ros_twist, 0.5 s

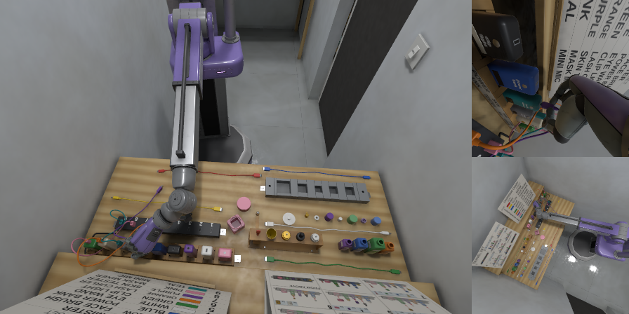R 867 -224 129, -18 -83 -53, 97 -23 2, 0, tips 17 37 104, 19 58 103, 7 32 70, -8 29 64, -17 31 57. Base. Camera 1076 106 891, -55 3 -83, 9 100 -2

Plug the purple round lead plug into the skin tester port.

twist: {linear: {x: 0.000, y: 0.000, z: -0.002}, angular: {x: -0.01, y: -0.03, z: -0.02}}
gripper: {position: 0.000}
thumb: {thumb_x: 0.000, thumb_y: 0.000, thumb_z: 0.000}
index: {index_x: 0.000, index_y: 0.000, index_z: 0.000}
middle: {middle_x: 0.000, middle_y: 0.000, middle_z: 0.000}
ring: {ring_x: 0.000, ring_y: 0.000, ring_z: 0.000}
little: {little_x: 0.000, little_y: 0.000, little_z: 0.000}
cmd_vel: {linear: {x: 0.000, y: 0.000}, angular: {z: 0.000}}
